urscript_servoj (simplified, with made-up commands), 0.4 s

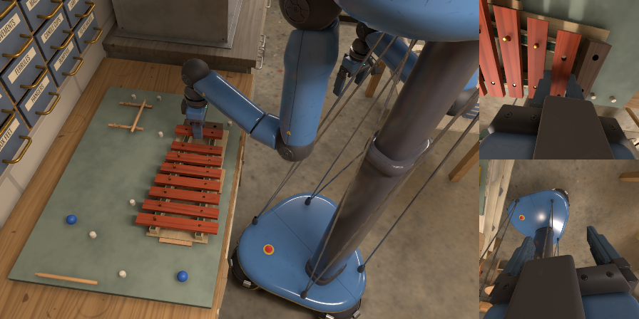R joints 4 -40 142 0 -102 1, 195 -223 127, 0 0 -100, -7 -100 0, 94. L joints 17 -11 119 0 -108 27, 345 299 100, 0 0 -100, 70 -71 0, 29. Torso joints 770. Base. Camera -307 695 930, 46 -41 -79, -62 -79 4
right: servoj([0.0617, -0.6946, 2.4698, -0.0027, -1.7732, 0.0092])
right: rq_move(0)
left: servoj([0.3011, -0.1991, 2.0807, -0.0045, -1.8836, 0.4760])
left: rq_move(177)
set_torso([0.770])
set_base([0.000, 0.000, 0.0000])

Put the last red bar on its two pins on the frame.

left: servoj([0.3044, -0.2043, 2.0537, -0.0046, -1.8507, 0.4729])
left: rq_move(255)
set_base([0.000, 0.000, 0.0001])
